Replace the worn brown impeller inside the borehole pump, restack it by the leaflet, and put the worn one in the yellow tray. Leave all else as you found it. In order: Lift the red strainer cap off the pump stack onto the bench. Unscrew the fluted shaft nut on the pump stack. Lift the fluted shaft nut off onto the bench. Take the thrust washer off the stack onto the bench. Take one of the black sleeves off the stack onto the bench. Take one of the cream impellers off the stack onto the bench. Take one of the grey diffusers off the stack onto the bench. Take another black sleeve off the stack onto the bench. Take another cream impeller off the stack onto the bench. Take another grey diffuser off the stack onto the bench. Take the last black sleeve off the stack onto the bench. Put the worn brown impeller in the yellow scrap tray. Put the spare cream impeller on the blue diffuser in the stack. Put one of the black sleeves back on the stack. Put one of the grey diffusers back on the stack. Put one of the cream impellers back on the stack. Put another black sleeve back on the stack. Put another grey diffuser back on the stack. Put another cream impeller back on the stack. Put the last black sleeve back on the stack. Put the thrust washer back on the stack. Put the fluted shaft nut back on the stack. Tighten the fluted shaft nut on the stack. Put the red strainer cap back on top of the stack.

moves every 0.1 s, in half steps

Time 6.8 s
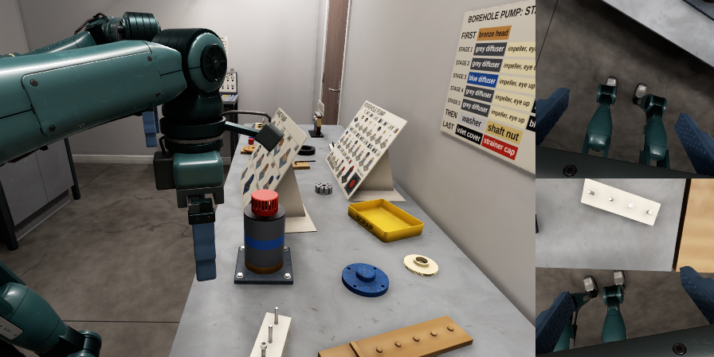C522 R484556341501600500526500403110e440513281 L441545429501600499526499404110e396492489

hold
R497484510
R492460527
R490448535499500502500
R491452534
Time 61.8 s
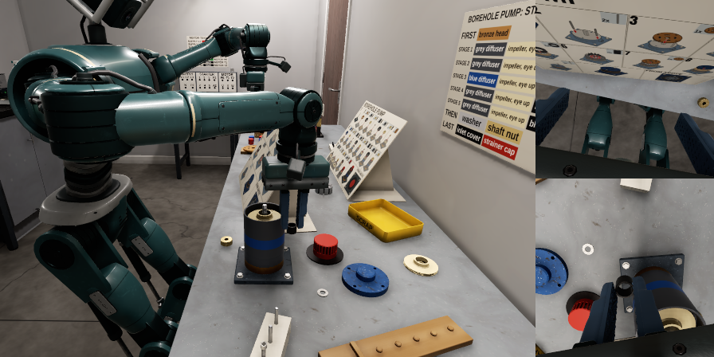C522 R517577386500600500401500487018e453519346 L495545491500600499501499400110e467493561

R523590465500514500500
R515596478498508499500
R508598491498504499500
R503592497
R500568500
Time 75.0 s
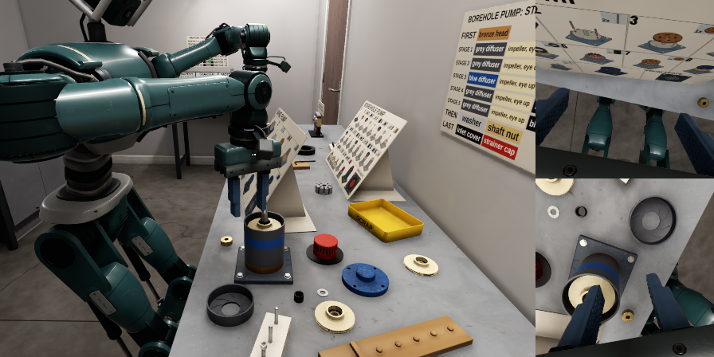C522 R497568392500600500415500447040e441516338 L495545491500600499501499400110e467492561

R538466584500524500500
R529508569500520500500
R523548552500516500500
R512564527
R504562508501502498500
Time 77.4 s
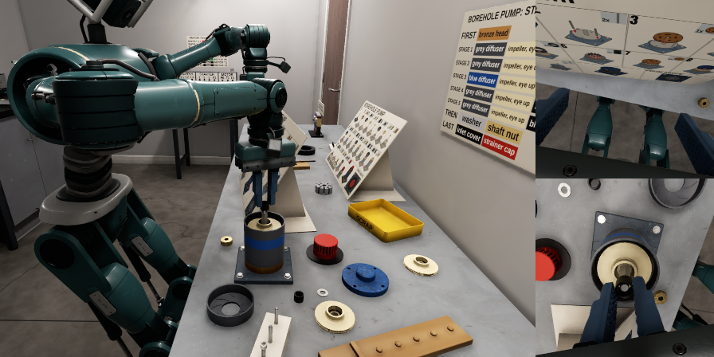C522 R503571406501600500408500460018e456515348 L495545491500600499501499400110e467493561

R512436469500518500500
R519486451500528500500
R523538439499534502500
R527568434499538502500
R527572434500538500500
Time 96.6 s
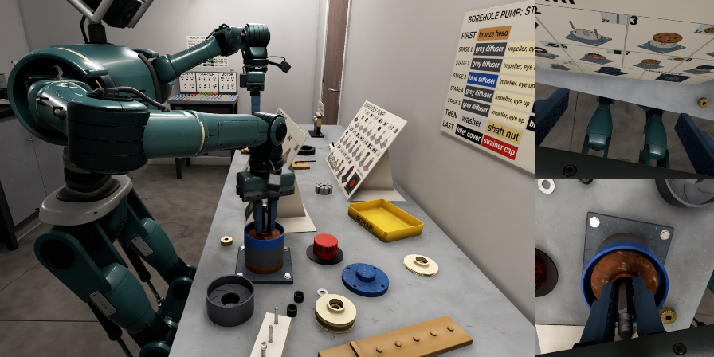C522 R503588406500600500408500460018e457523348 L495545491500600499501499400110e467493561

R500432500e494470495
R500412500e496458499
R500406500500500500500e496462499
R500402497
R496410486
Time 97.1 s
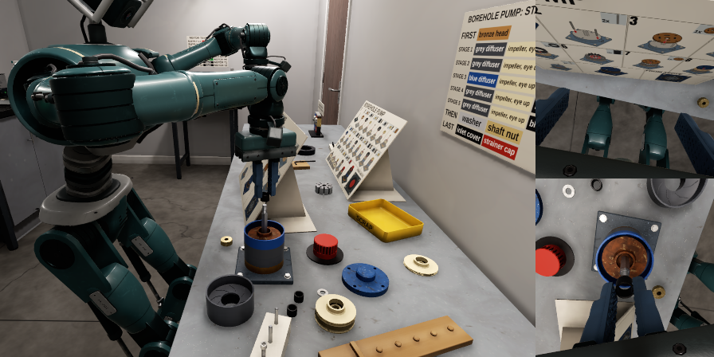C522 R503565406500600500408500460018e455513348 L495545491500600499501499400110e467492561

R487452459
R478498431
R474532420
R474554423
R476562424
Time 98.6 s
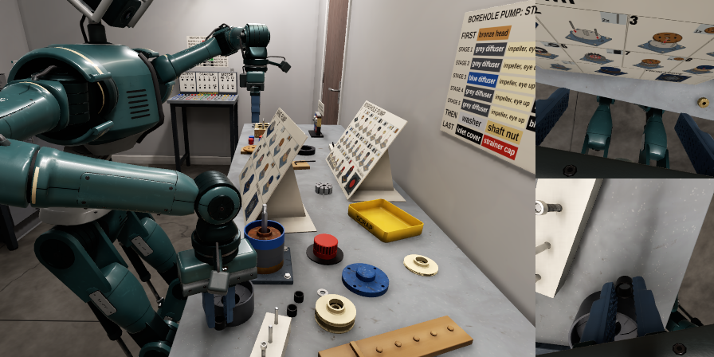C522 R486603354500600500408500460018e418524331 L495545491500600499501499400110e467492561

R500542497
R499522502
R499514502500500500510
hold
R500502500
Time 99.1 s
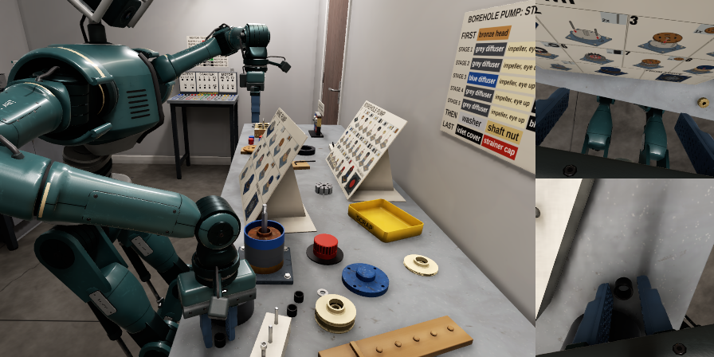C522 R485610354500600500408500460028e420525331 L495545491500600499501499400110e467492561

hold
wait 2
R500488500
R502472501500500500513
R504444508
R506420518
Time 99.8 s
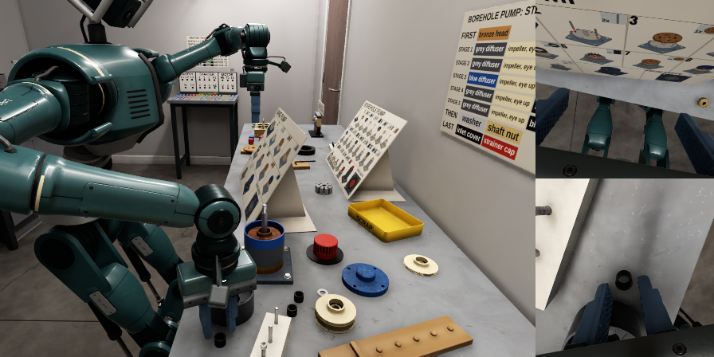C522 R486603355500600500408500460028e419524331 L495545491500600499501499400110e467492561

R511414537
R519420556
R525432571e545486508 Le500502500
R527442581
R529446585
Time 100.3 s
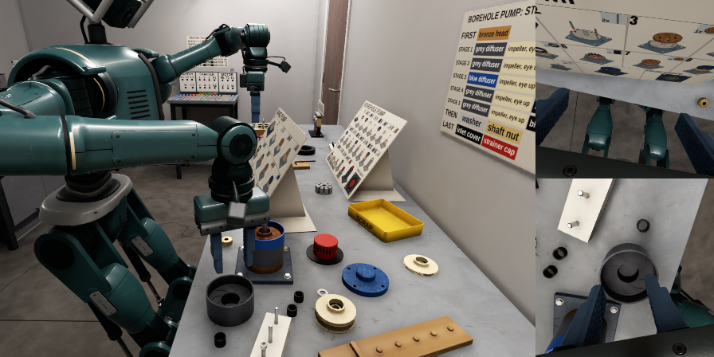C522 R491582370500600500408500460041e426521333 L495545491500600499501499400110e467493561

R528448587
R528450584
R529448585
R528448587e570474538
R526458585e569470545
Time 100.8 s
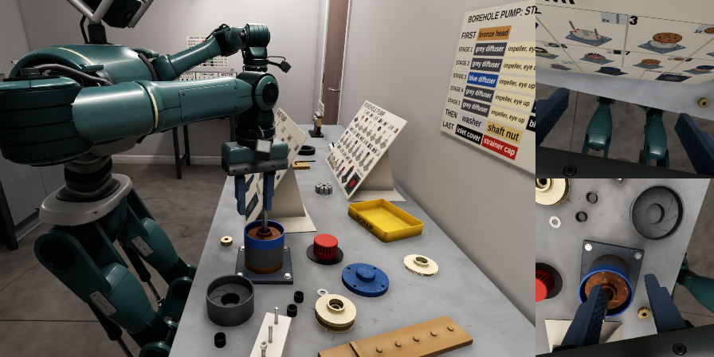C522 R499568394500600500408500460041e446516341 L495545491500600499501499400110e467493561

R524496573
R520542555
R510574529
R502586510
R500584500
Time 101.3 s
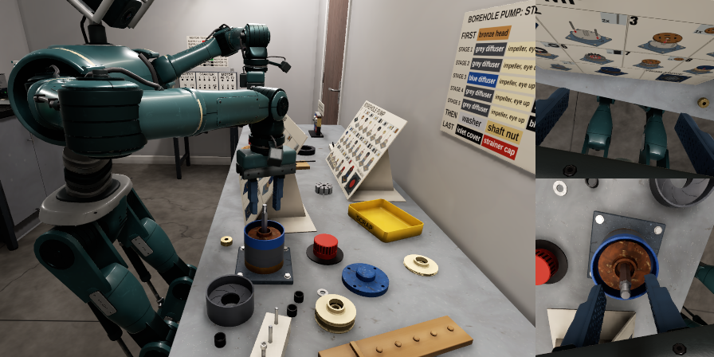C522 R503579407499600500408499460041e456519348 L495545491500600499501499400110e467493561

R498574499
R498546499
R500520500
R500506500
hold
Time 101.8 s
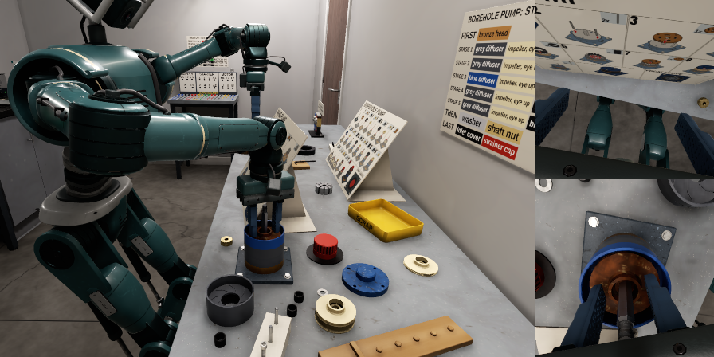C522 R503590406500600500408500460041e457523348 L495545491500600499501499400110e467493561

R500500500500500500487
hold
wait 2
R500498500500500500495
hold
hold
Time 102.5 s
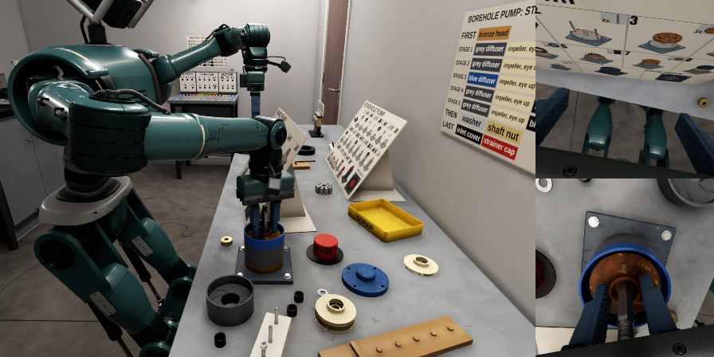C522 R503590406500600500408500460031e457523348 L495545491500600499501499400110e467493561

hold
R500480500
R500456500
R500440500
R500432500e495470496
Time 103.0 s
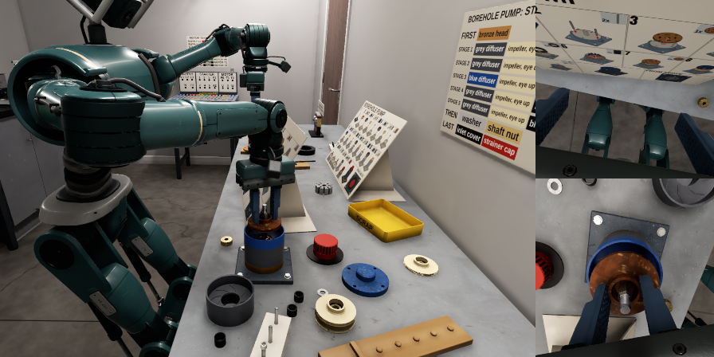C522 R503580406500600500408500460031e456520348 L495545491500600499501499400110e467493561

R500428500e499466502
R503430497
R512428482
R523434462
R533484442
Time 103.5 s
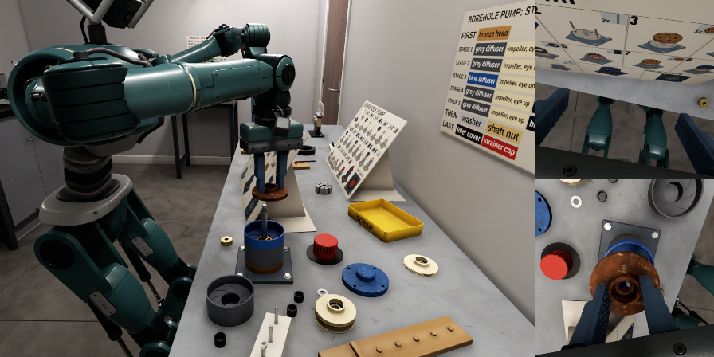C522 R506562401500600500408500460031e455513347 L495545491500600499501499400110e467493561

R543536430
R546564424
R546568424
R543566427
R541564430
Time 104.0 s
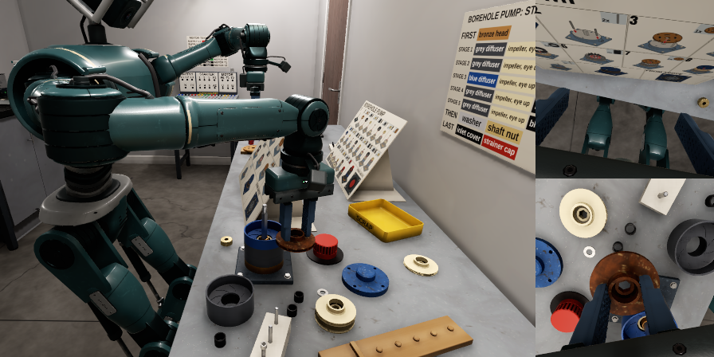C522 R518579380499600500408499460031e453519345 L495545491500600499501499400110e467493561

R533552442
R525536459
R513518480
hold
hold
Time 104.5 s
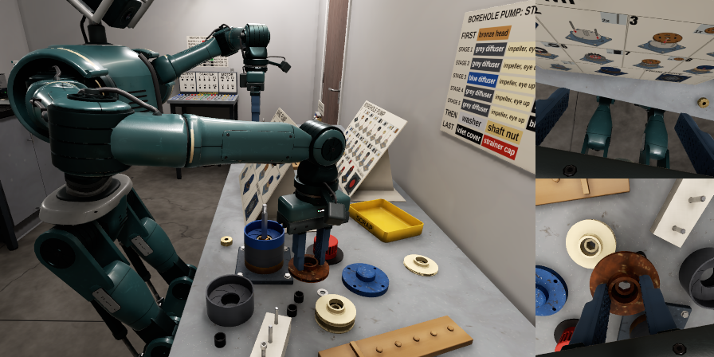C522 R523586373500600500408500460031e453522346 L495545491500600499501499400110e467493561

hold
hold
B500498506
B500496516
B500492528
B500489538
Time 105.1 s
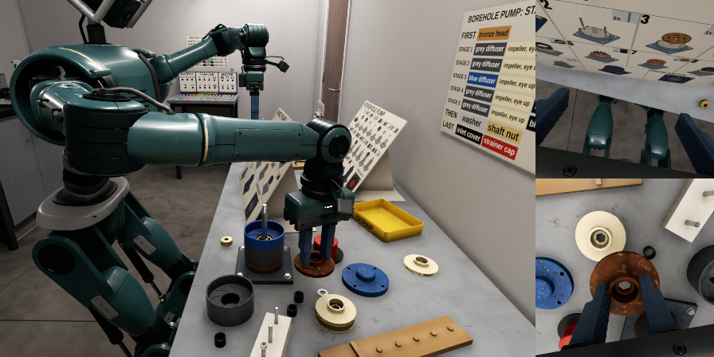C522 R527585377500600500410500456031e459522347 L494545494500600499505499400110e463493562

B499487548
B499485556
B500482563
B500480569
B500479574
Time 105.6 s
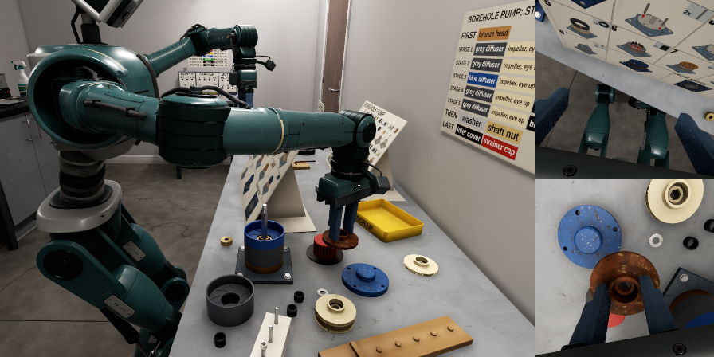C522 R544586400500600500422500437031e484522355 L485545506501600499527499404110e440493566

B500479577
B501479576
B501479575
B500480572
B500481567
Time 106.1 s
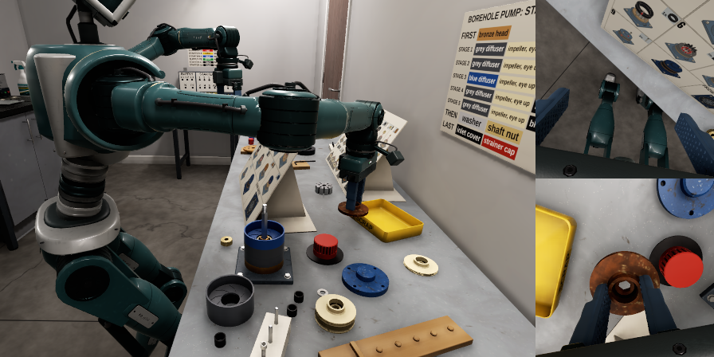C522 R557586434500600500444500417031e513522374 L471545519501600499554499416110e410493563

B500483562
B500485555
B500487546
B499490535
B499493525
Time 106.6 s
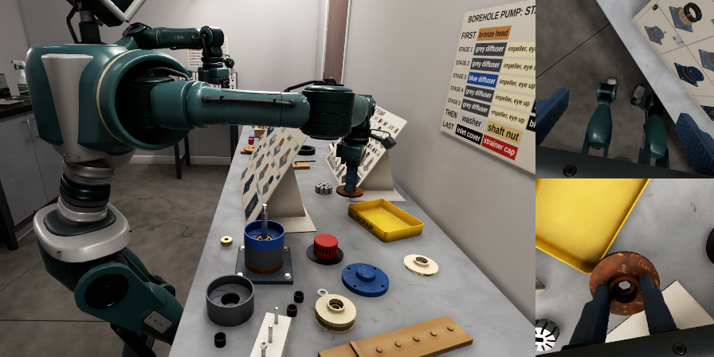C522 R560586459500600500461500408031e529522391 L459545525501600500569499428110e391493556

B500497513
hold
hold
hold
hold
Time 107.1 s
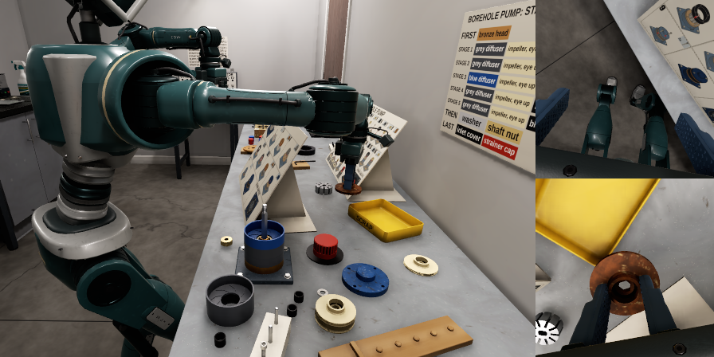C522 R560585462500600500463500407031e530522393 L458545526501600500571499430110e388493556

hold
R523502493
R550504489
R572504484
R583506479
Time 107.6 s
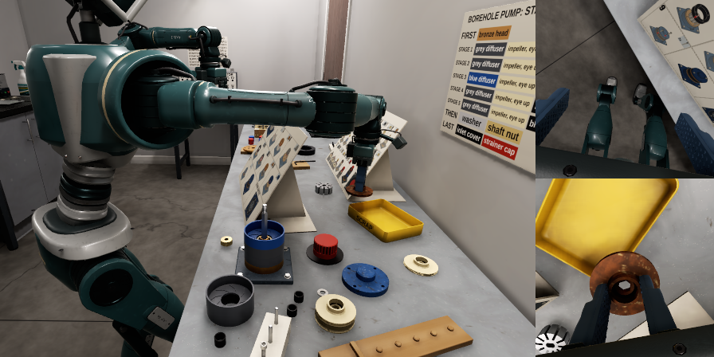C522 R570586459499600500463499407031e531523396 L458545526501600500571499430110e388493556

R582518478
R571530482
R548538488
R522538495
R506524499
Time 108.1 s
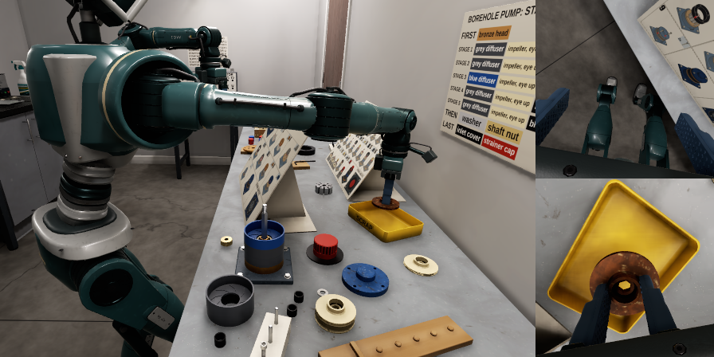C522 R586594455499600500463500407031e531528405 L458545526501600500571499430110e388493556

hold
hold
hold
R498522499
R498546499
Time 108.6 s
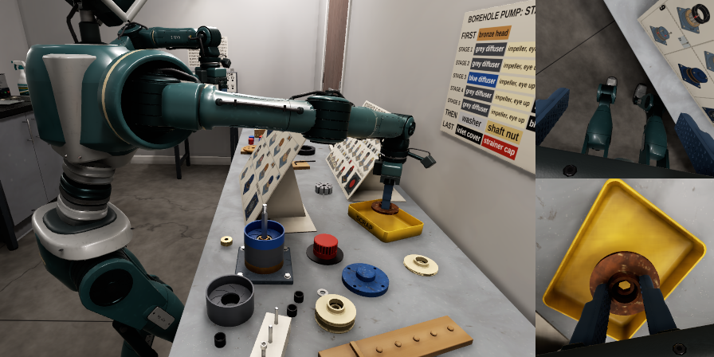C522 R585598455500600500463500407031e531529406 L457545526501600500571499430110e388493556

R500556500
R500550500
R499536502
R500520500
R500512500
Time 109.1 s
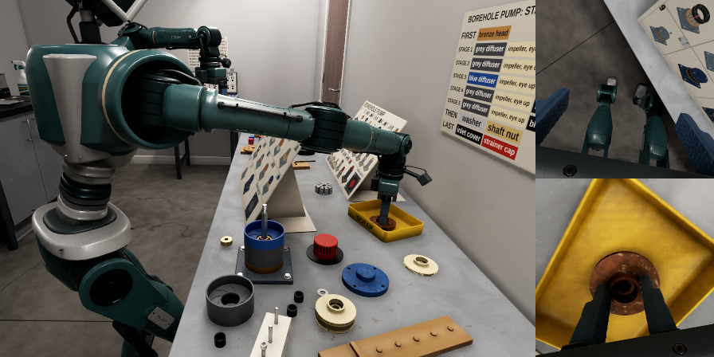C522 R585609455500600500463500407031e530534408 L458545526501600500571499430110e388493556

R500508500
R500506500
hold
hold
R500502500
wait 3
R500502500500500500510
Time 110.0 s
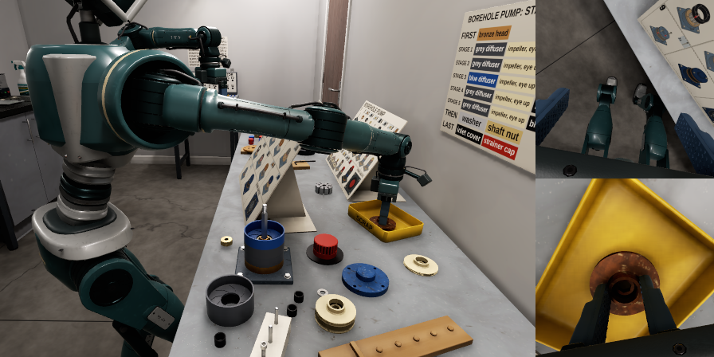C522 R585609455500600500463500407031e530535409 L457545526501600500571499430110e388493556

hold
hold
hold
R500486500
R500458500
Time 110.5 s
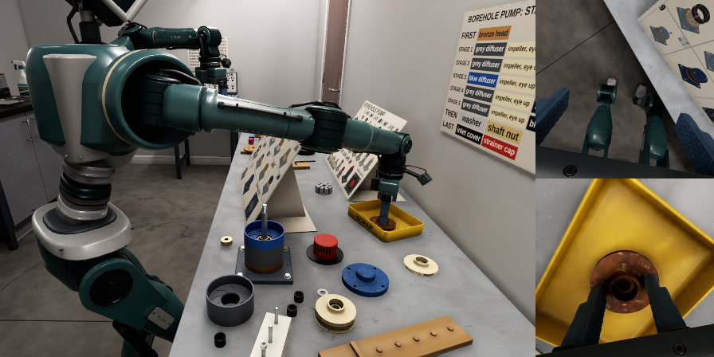C522 R585607455500600500463500407041e530534408 L458545526501600500571499430110e388493556

R501432496
R501416483
R502420463
R503446433
R504472408
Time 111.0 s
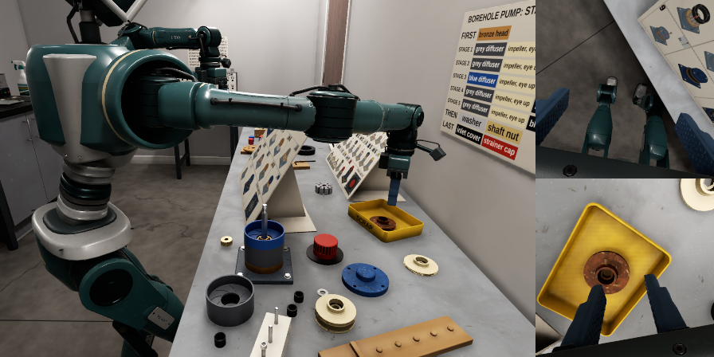C522 R586588444500600500463500407041e531525396 L458545526501600500571499430110e388493556

R505492401
R504502398
R504506398
R504514403
R505532414
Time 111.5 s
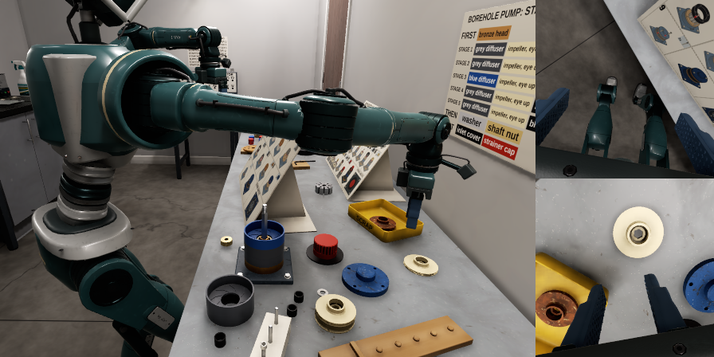C522 R587590416500600500463500407041e526525376 L457545526501600500571499430110e388493556

R504546434
R502550463
R498540486
R500520497
hold
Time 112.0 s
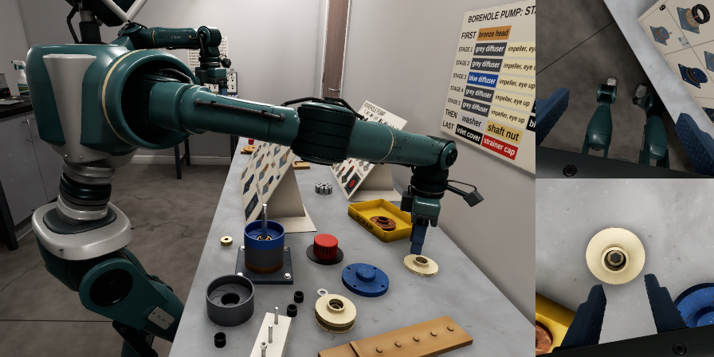C522 R587600409500600500463500407041e524527373 L458545526501600500571499430110e388493556

hold
R521504499
R538510497
R527522498
R508532499
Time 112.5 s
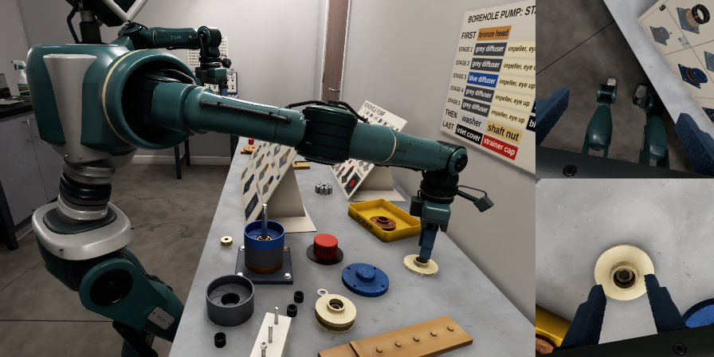C522 R593603409500600500463500407041e526529379 L458545526501600500571499430110e388493556

R500534500
R500532500
R500522500
R500512500
hold
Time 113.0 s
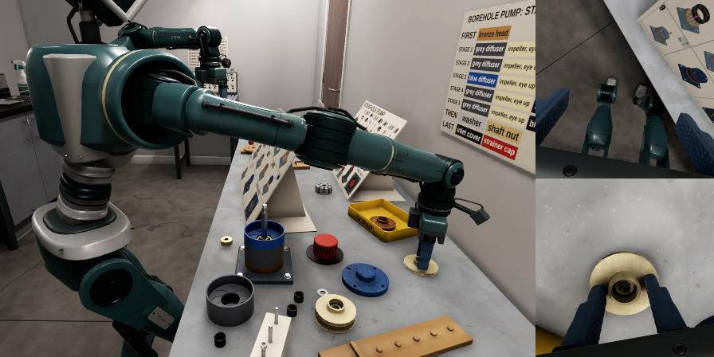C522 R592610409500600500463500407041e527532381 L458545526501600500571499430110e388493556

R500502500
R500500500500500500487
hold
hold
R500500500500500500495
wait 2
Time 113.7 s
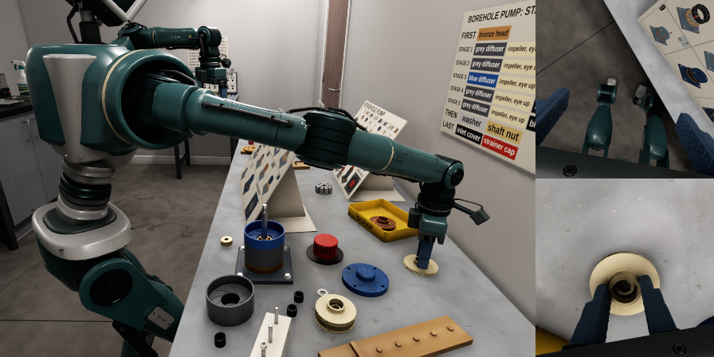C522 R592610409500600500463500407031e527532381 L458545526501600500571499430110e388493556

R500488500
R499472502
R493442505
R487416513500502500500
R472410526e493464471
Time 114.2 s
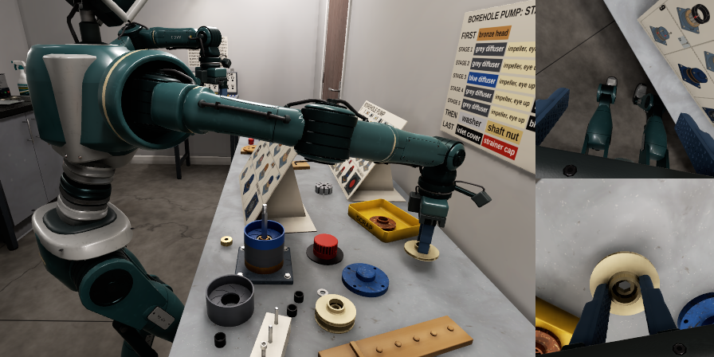C522 R591598410500600500462500407031e526528376 L458545526501600500571499430110e388493556

R455418541500502500500e491468470
R440438552500502500500e491476473
R428456561500504503500e492488481
R423466567500504503500
R426472566
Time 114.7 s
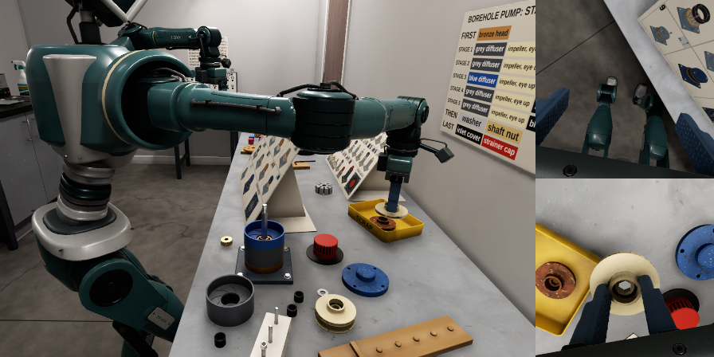C522 R574581425500600500460500408031e523522370 L457545526501600500571499430110e388493556

R441478555500502500500
R457486540
R477494520
hold
hold
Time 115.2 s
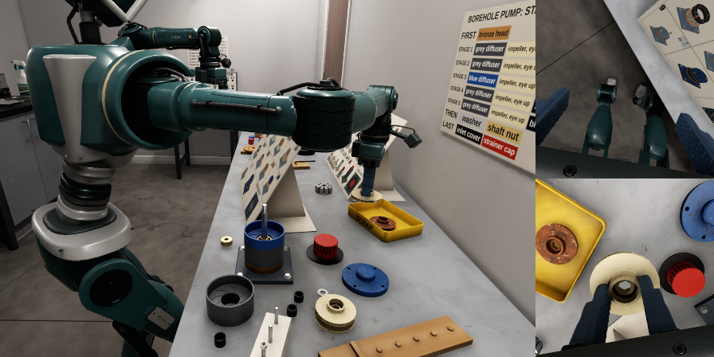C522 R564578434500600500459500409031e523522371 L458545526501600500571499430110e388493556

hold
hold
hold
B500502494
B500505484
B501508472
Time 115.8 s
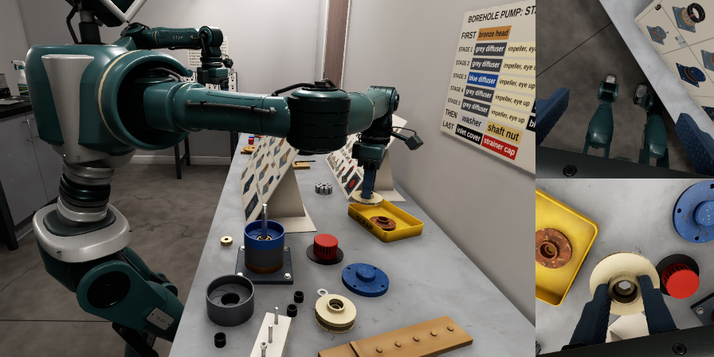C522 R563578429500600500456500410031e521522369 L459545525501600500569499427110e390493557

B501511461
B502514451
B502516442
B502518435
B502519430
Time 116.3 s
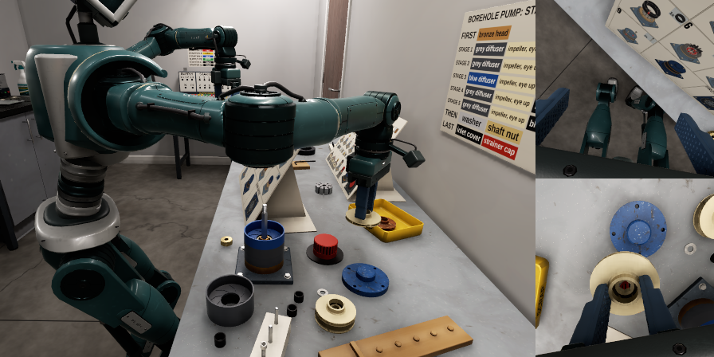C522 R553578403500600500438500421031e501522354 L472545518501600500552499414110e410493563

B503520427
B503521423
B503522423
B503521425
B503520428
